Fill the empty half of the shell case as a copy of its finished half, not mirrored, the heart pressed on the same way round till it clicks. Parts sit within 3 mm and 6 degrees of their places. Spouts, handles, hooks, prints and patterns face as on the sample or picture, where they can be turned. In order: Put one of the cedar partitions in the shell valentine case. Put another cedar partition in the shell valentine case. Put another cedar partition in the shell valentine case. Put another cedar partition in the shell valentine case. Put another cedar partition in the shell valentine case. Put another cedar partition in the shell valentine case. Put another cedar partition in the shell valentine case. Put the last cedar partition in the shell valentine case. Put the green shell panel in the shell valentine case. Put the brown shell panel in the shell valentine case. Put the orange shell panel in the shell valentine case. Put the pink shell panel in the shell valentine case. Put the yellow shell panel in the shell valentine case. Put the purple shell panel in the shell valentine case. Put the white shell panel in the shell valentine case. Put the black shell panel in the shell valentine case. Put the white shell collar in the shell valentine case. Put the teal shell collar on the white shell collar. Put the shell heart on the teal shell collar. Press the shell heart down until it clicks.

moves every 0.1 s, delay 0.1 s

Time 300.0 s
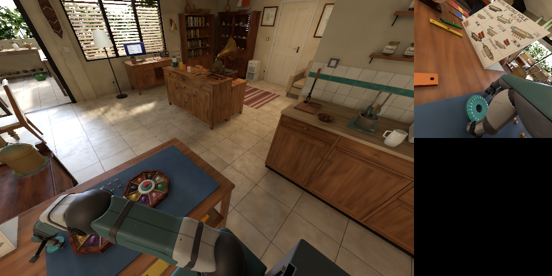C538 R329689310500600500402500519042t515508624i514586625m506543574e428585295

Rt500505500i501493500
R501506501t501503500i501497500m500500499
Rm500500497
Ri501497500
Rt500504500i500496500m500500497
Rm500500497
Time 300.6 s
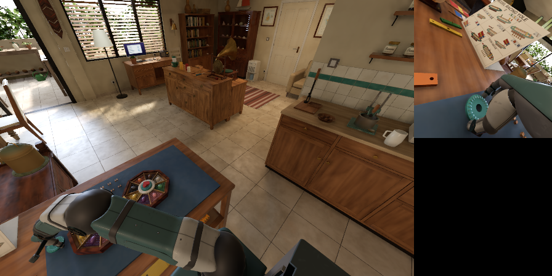C538 R329689311500600500402500519038t515511625i515584625m507544573e428585295

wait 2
R501505500
hold
R501504501
R501503501
R501502501
R501501501
R501499500m500500499
R501496500
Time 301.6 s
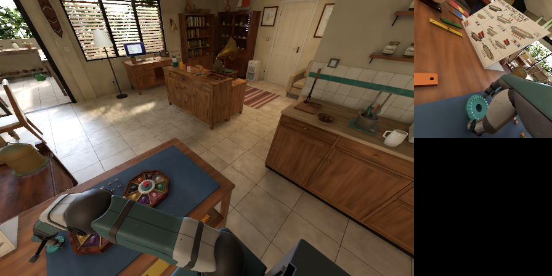C538 R329688311500600500402500519038t515511625i515584625m507544569e429585295

R501493500i501496500
R501490501
R501482501
R502472502
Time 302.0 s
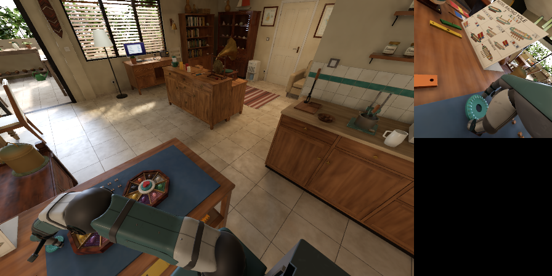C538 R330686311500600500402500519037t515511625i515583625m507544568e429583294

R509467505500501500500
R517468509500502500500
R529477516500504500500
R539488521500505500500
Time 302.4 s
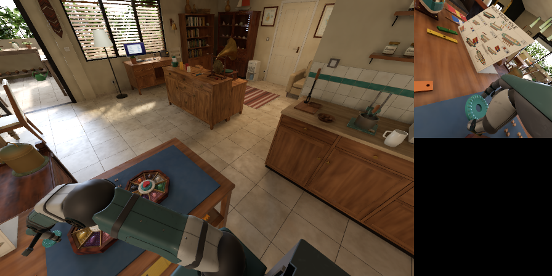C538 R333674313500600500402500521037t515511625i515583625m507544568e434573295

R545496524500506499500
R547499526500506499500
R547500527500507499500
R547500526500507500500
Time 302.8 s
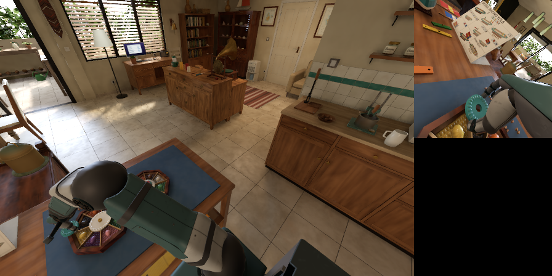C538 R348671320500600500404500527037t515511625i515583625m507544568e443561298

R541500523500507500500
R534500520500505499500
R522500514500503499500
R512500507500502499500
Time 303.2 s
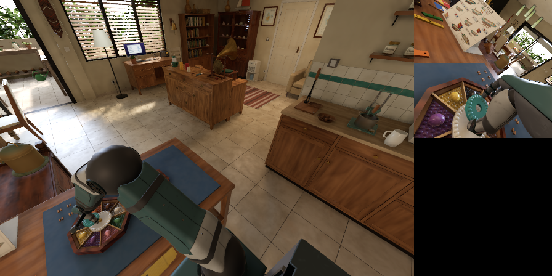C538 R367671330499600500407499537037t515511625i515583625m507544568e451554301

hold
R501500502
hold
hold
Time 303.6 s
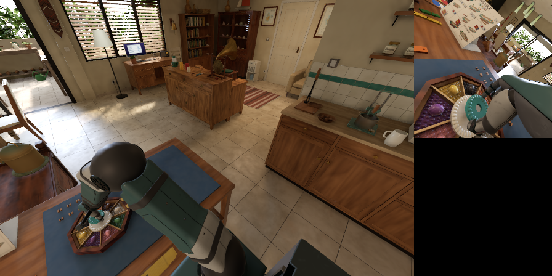C538 R370671332500600500408500539037t515511625i515583625m507544568e453553301

R501502500
R501503500
R500506500
R500508500
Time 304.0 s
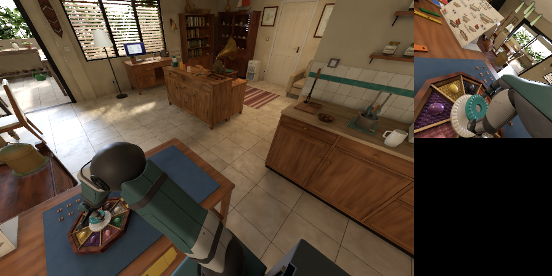C538 R370671332500600500408500539037t515511625i515583625m507544568e453554302

R500509500
R500508500t501504500i499496500
R500507500
R500507500
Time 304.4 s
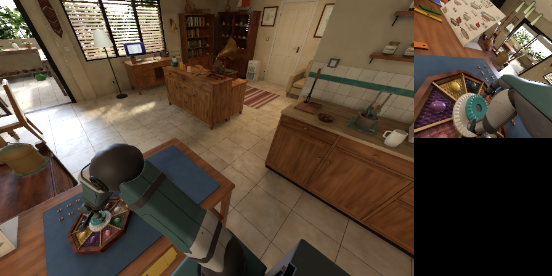C538 R370675332500600500408500539037t515511625i515583625m507544568e451555302

R500506500
R500506500
R501505500
R501505500
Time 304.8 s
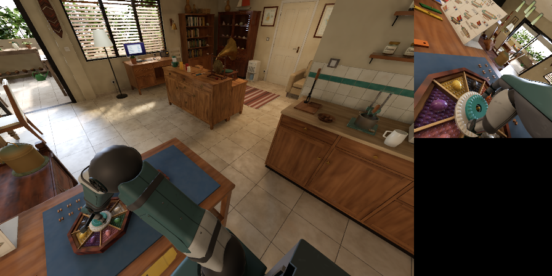C538 R370677332500600500408500539037t516511625i514583625m507544568e450557303

hold
R500502501
hold
hold
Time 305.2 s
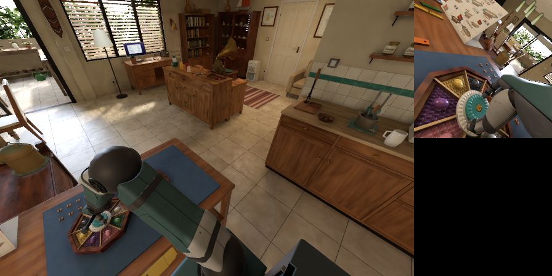C538 R370679332500600500408500539037t516511625i514583625m507544568e449558303

R500500500
Rt498504500i501497500
Rt499503500
Rt500501500i500499500
Rt501499500i500501500
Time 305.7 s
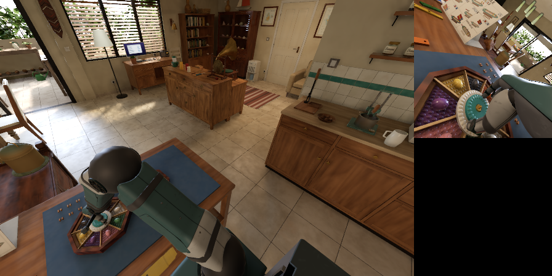C538 R370679332500600500408500539037t516511625i515583626m507544568e449558303

Rt500497500i499503500
Rt500495500i499505500
Rt500494500i500506500m500500503
Rt499496500m500500504
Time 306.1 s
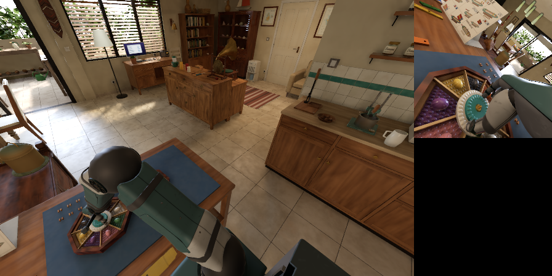C538 R370679332500600500408500539040t516509625i514585626m507544568e449558303

Ri501502500m500500505
hold
R500499500
R500497500
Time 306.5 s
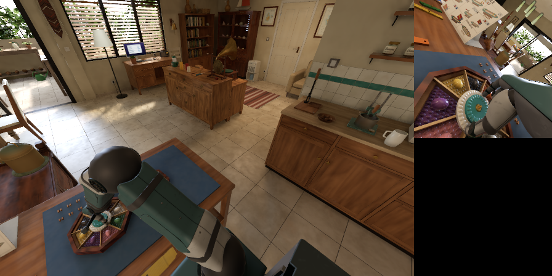C538 R370679332500600500408500539047t515504625i515589626m507543573e449558303

R500493500
R500490499m500500501
R500491496499500501500
R500493490498501502500
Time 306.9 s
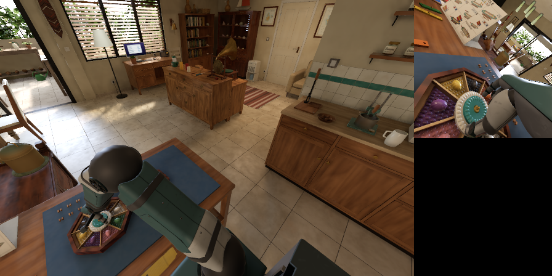C538 R370677332500600500408500539047t515504625i515589626m507543574e450556303

R500493475496503504500
R500492459493504505500
R499493443489505507500
R499496434487506508500
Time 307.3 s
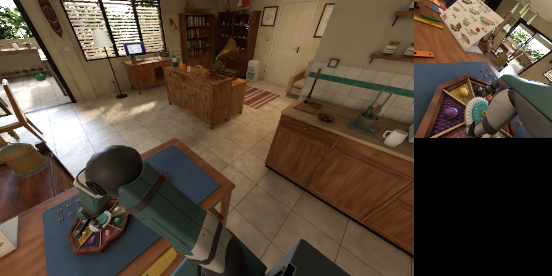C538 R370674322495600495409498542047t515504625i515589626m507543574e452553298

R499498430486506508500
R499498429485505508500
R499497431485504507500
R499498436485504506500
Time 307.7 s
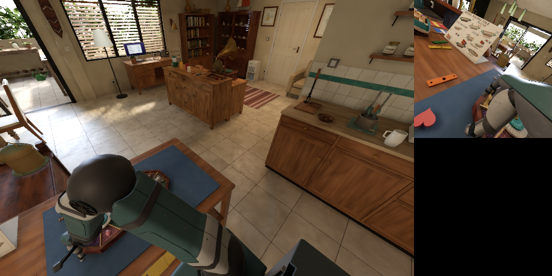C538 R369672299484597479413496549047t515504625i515589626m507543574e453550288

R500501449488503504500
R500505464491502502500
R500511481
R500517492498500501500
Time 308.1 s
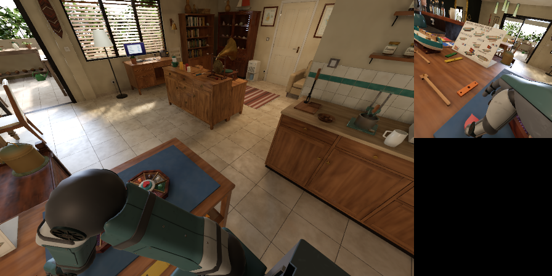C538 R368672274476589462416500554047t515504625i515589626m507543574e451551280

R500517498
R500511499
R500505500
hold
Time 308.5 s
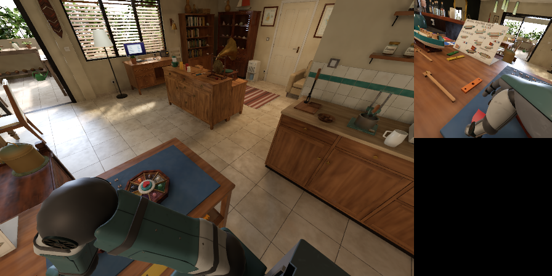C538 R368678272475588460416500554047t515504625i515589626m507543574e447555280

hold
hold
R501498499502498500500t500509500i500491500
R501495498506494499500i501490500m500500499
R502493496513485498500t500501500i500498500m499500500
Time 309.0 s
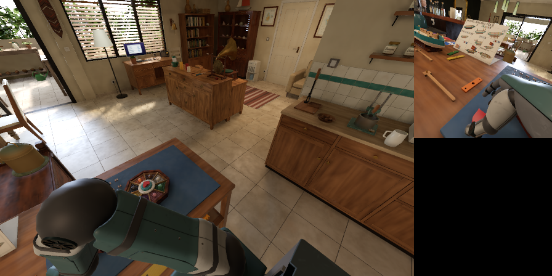C538 R368679272475588461416500554047t515505625i515589626m507543574e447555279

R502493495521477498500t500501500i500497500
R503497494528468497500t500504499i500493499
R503501493531463497500t501523497i502475496m500500497
R501502494532462497500t500500499i500498500m501500500
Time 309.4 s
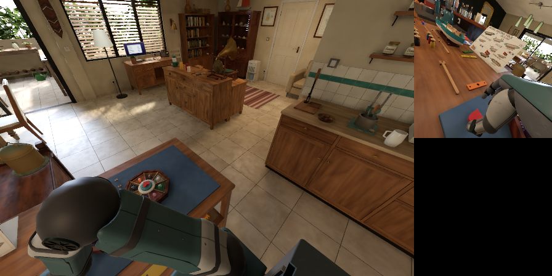C538 R370677271487597481403492524036t515511625i515580626m506543574e449552278

R501502496530463497500t500497500i500507500
R500501497524470498500m500500502
R500501498516479499500
R500501499508489499500
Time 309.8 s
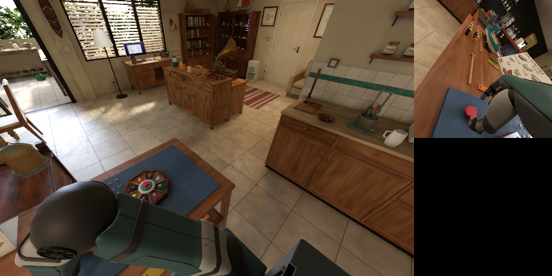C538 R370677271492598517404497472032t515515624i516579625m506543574e450552276

R500502500503496500500
R500502500
R500502500
hold
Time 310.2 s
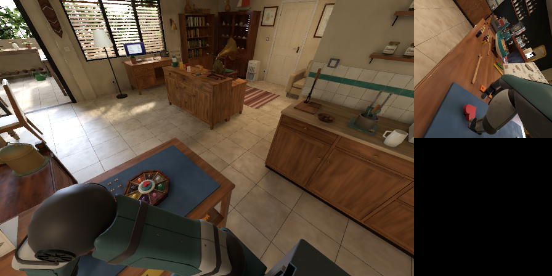C538 R370678271490597524407500462033t515514624i516580625m506543574e449553275

R500501500
hold
hold
R500502500
R500505500
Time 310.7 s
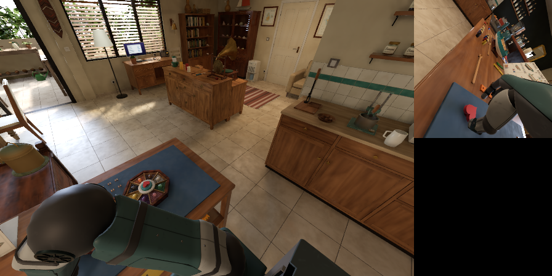C538 R370679271490597524407500462033t515514624i516580625m506543574e449553275

R501510500
R501513500
R501513500
R500512500
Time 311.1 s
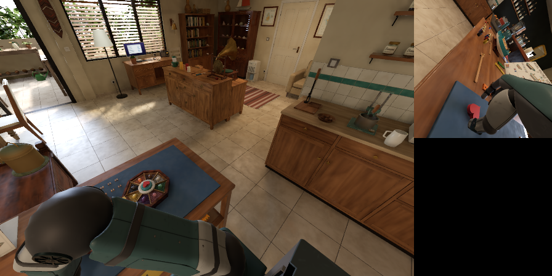C538 R370682271490597524407500462033t515514624i516580625m506543574e447555275

R500510500
R500508500
R500506500
R500504500
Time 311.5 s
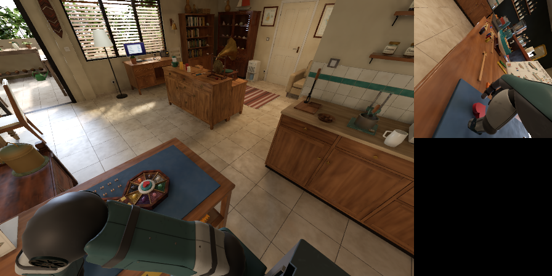C538 R370686271490597524407500462033t515514624i516580625m506543574e444558275

hold
hold
hold
Rt500513500i500488500
hold
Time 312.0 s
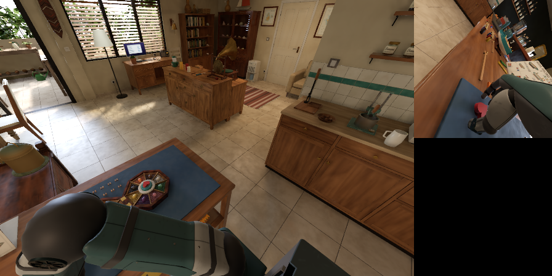C538 R370687271490597524407500462033t515514624i516580625m506543574e443559275

Rt500513500i500489500
Rt500510500i500490500
Rt500499500i500499500
Rt500503499i500496499m500500498
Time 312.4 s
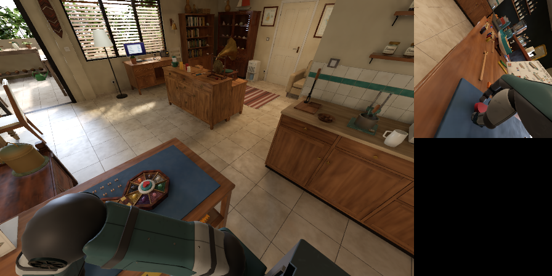C538 R370687271490597524407500462015t515527624i516569625m506543574e443559275

Rt500503500i500496500m500501500
Rt500504500i499498500m501500500
Rt500499500i499503500m500500501
Rt500502499i500499499m500500499
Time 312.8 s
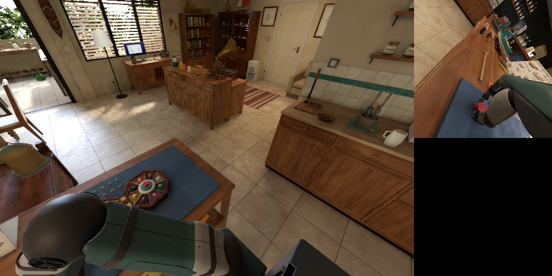C538 R370687271490597524407500462010t515530624i516564625m506544574e443559275

Rt500506498i501494498m500500497
Rt500508498i501493499
Rm500500497
Rm500500497
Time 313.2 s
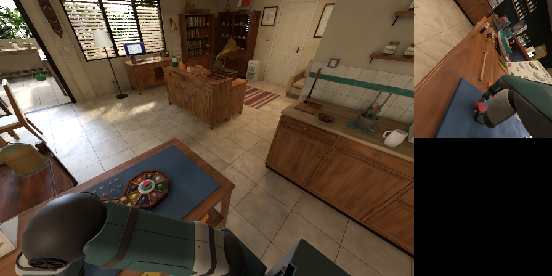C538 R370687271490597524407500462008t515531624i516564624m507544572e443559275

Ri501494499m500500497
Rm500500497
Rt501506499m500500497
hold
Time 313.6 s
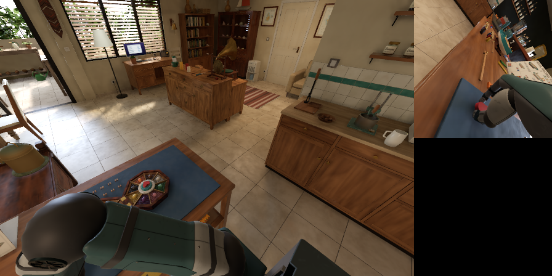C538 R370687271490597524407500462008t515531624i516564625m507544568e443559275

Rm500500497
hold
Ri500493498m500500497
hold
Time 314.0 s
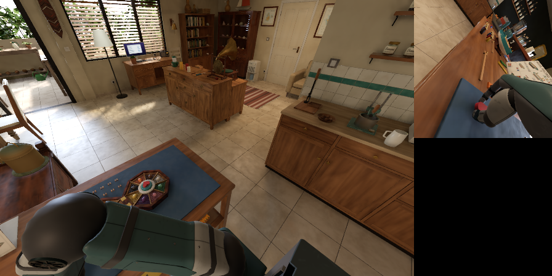C538 R370687271490597524407500462008t516532624i516564625m507544565e443559275

R500498500
R500496500t500507498m500501499
R501493500
R501491500
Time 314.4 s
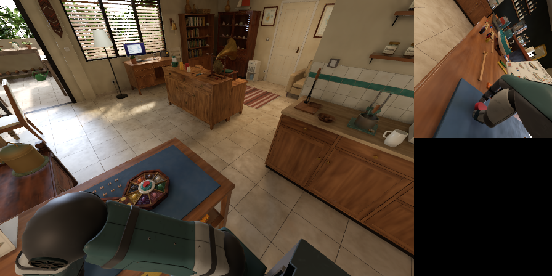C538 R370686271490597524407500462008t516531624i515564625m507544563e444558275

R500491500
R500486501
R500476504
R500470513500503500500
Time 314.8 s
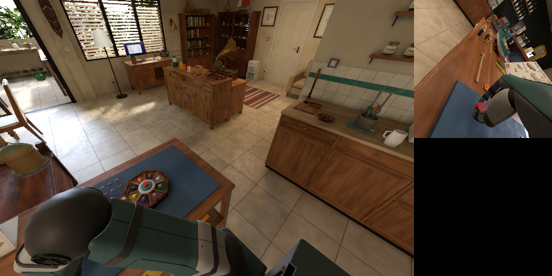C538 R370683271490597524407500462008t516532624i515564625m507545563e446555275

R500470527500506500500
R500477542500509500500
R500487554500511500500
R500496561500512499500
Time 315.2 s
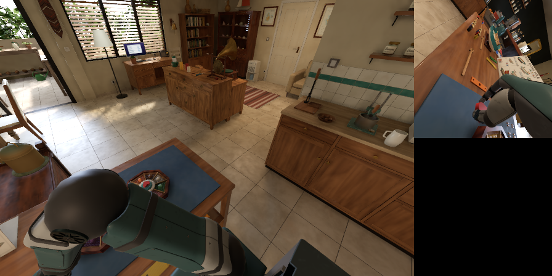C538 R370671283492597524404499471007t516532624i515563625m507545563e453549280

R500499564500513499500
R500500565500513500500
R500500566501513500500
R500500562501511500500
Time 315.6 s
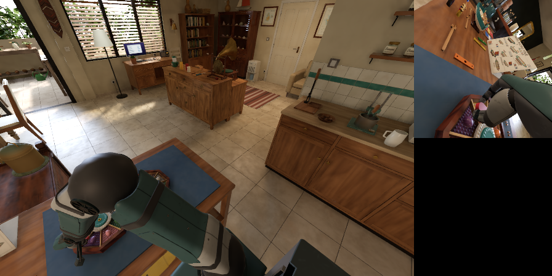C538 R371670305497597525401500487007t516532624i515563625m507545563e454549289

R500500554501510500500
R501500541501507500500
R501500525500504500500
R500500512500502501500
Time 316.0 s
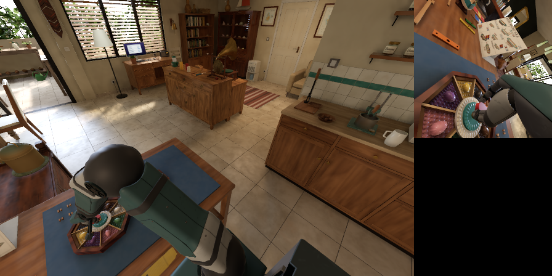C538 R371670326501597525400501501007t516532624i515563625m507545563e454551297

hold
R501500502
R501499501500500500500
hold
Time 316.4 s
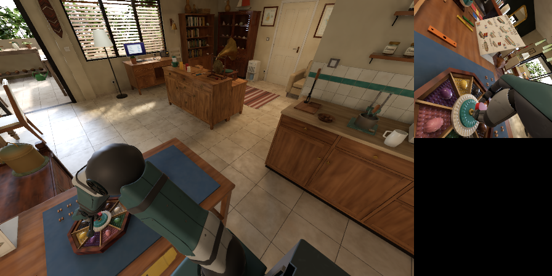C538 R371670329501597526400500503007t516532624i515563625m507545563e453552299

R500501500
R500503500
R500504499
R500505499
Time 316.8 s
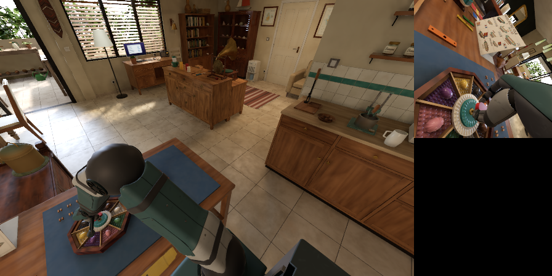C538 R371671329501597526400500503007t516532624i515563625m507545563e453552299

R501505499
R501505500
R500504500
R500503500
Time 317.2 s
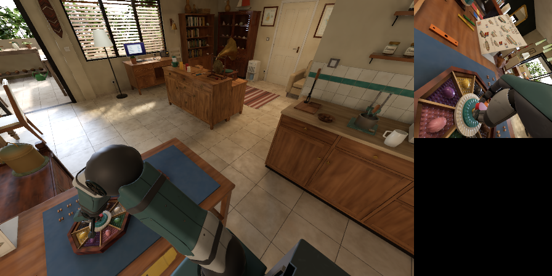C538 R371673329501597525400500503007t516532624i515563625m507545563e452553299

R500503500
R500503500
R500503500
R500503500
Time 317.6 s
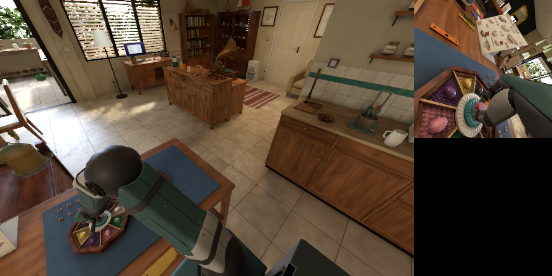C538 R371674329501597526400500503007t516532624i515563625m507545563e451554299

R501503501
hold
hold
hold
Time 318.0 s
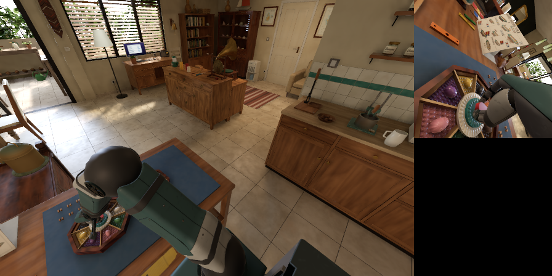C538 R371675329501597526400500503007t515532624i515563625m507545563e451554299

Rt500503499i501496499
Rt501500500i500499500
Rt500498500i500502500
Rt500496500i500504500
Rt500491500i500508500m500500502
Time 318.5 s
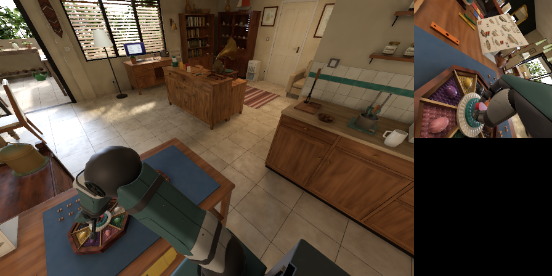C538 R371675329501597526400500503008t516531624i515564625m507545563e451554299

Ri500509500m500499507
Ri500505500m500499508
Rt500497500i500501500m500499508
R500499500
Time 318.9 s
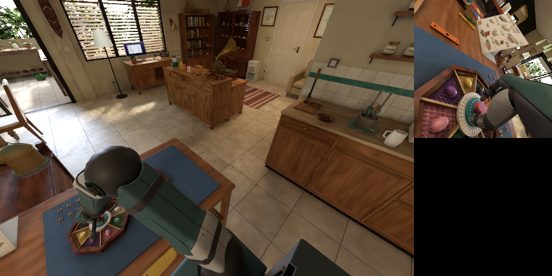C538 R371675329501597526400500503020t515524624i515573625m507544567e451554299

R500498500m500500503
R500496500
R500494500m499500501
R500491502498503500500
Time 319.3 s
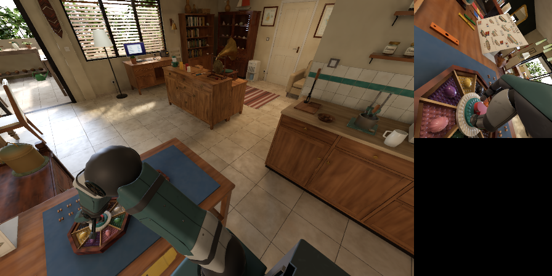C538 R371675329501597526400500503021t515522624i515573625m507543573e451554299

R500488507494509501500m500500501
R500488514489517502500
R500491520484525504500
R500495520484525504500
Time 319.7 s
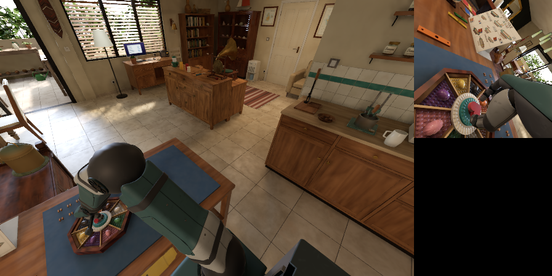C538 R371671330502598520401499511022t515522624i515573625m506543574e454552300

R500498516489518503500
R500499509494510501500
hold
hold
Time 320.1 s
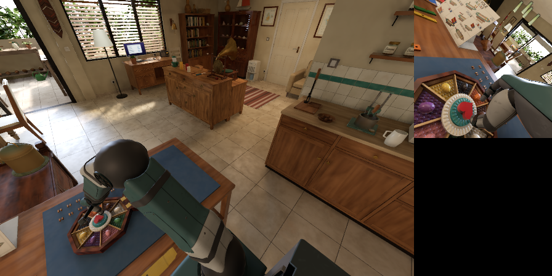C538 R371669337500600500409500541022t515522624i515573625m507543574e454553303

hold
Rt504501501i500504500m500500501
Rt527514498i500519499m499502517
Rt547535486i503547490m497526544
Rt548554469i508556481m497578545
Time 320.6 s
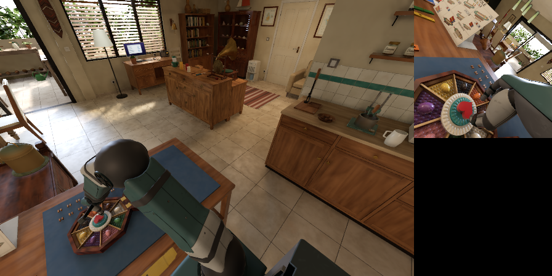C538 R371669337500600500409500542022t522524625i515578625m506543578e454553303

Rt524563457i510548476m499606510
Rt498553460i508525482m501585485
Rt486532476i505512489
Rt493510492i501501500m500508494
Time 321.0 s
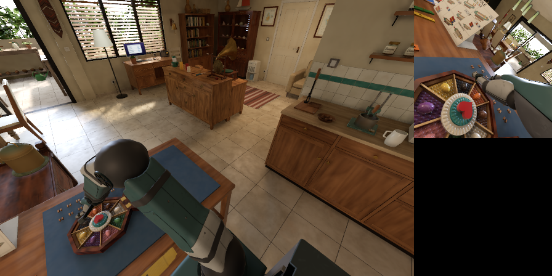C538 R371669337500600500409500542036t570589584i524637603m504641612e454553303

Rt495495505i494477518m499480514
Rt493480512i491444529m499432520
Rt481466512i492420522m501401488
Rt470456502i497430507m503417459
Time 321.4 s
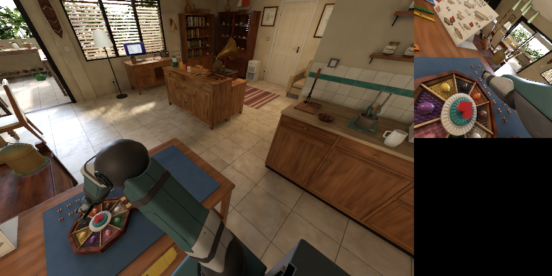C538 R371669337500600500409500542022t559598579i522629611m504640614e454553303

Rt471462494m502457454
Rt480475495m501490475
Rt491489497i500496499m500498492
Rt495497497m500500495
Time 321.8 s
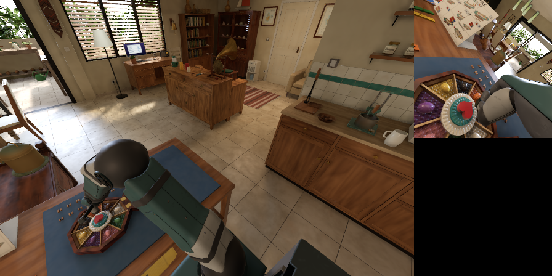C538 R371669337500600500409500542000t529549584i517549625m506544580e454553303

R500500501t498498499
R501500502t498498499
R503502504500501500500t499499499
R503505504t498500498
